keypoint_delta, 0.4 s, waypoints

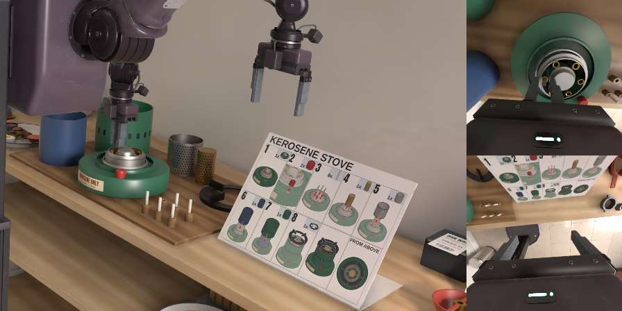R 131 304 1404, 0 100 0, 73 0 -69, 110. L -267 577 1886, -1 100 -1, 73 0 -68, 22. Base. Camera 703, 4 29 96, 99 -12 0

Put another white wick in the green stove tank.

R500500500 L500490500500499499500499499 B500500500
